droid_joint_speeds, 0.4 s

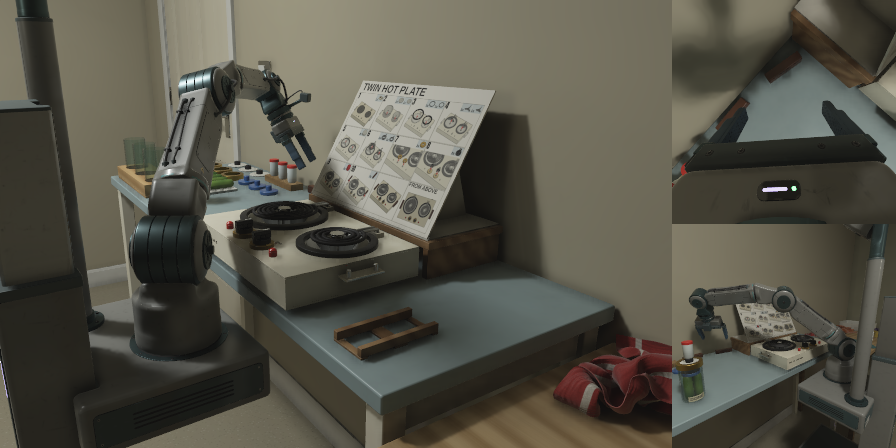R joints -57 48 -19 51 -16 84 -90, 569 410 126, 34 -36 -87, -71 -71 1, 108. Torso joints 403. Base. Camera -216 -890 412, 54 79 -29, 83 -56 0

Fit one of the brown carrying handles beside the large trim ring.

[0.15, 0.27, 0.21, -0.29, -0.25, -0.71, -0.95, 0.01, 0.000, 0.000, 0.000, 0.000]
